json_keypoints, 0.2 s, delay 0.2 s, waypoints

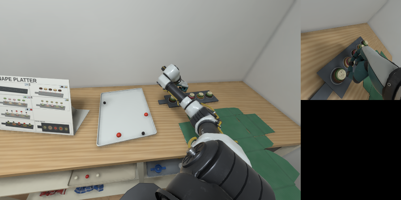R 368 -686 72, 0 0 -100, -29 -96 0, 5, tips 17 32 106, 18 60 108, 6 44 67, -10 41 60, -22 41 54. Base. Head -46 40. Camera 70 -68 586, 50 -55 -67, -72 -69 3
{"arm": {"points": [367.6, -685.7, 192.3, 371.2, -674.0, 72.3, 363.9, -697.9, 72.3], "thumb": [16.9, 32.3, 106.1], "index": [18.2, 60.4, 107.6], "middle": [6.3, 44.2, 66.9], "ring": [-10.1, 41.5, 60.0], "little": [-21.5, 40.7, 54.4]}, "base": [0.0, 0.0, 0.000], "head": [-0.809, 0.701]}

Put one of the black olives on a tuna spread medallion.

{"arm": {"points": [376.8, -652.7, 173.7, 378.6, -642.7, 53.7, 375.4, -662.4, 53.7], "thumb": [16.8, 34.8, 104.7], "index": [19.2, 55.5, 105.1], "middle": [6.3, 44.2, 64.8], "ring": [-10.0, 42.8, 56.7], "little": [-21.3, 41.7, 51.2]}, "base": [-0.2, -0.1, -0.001]}
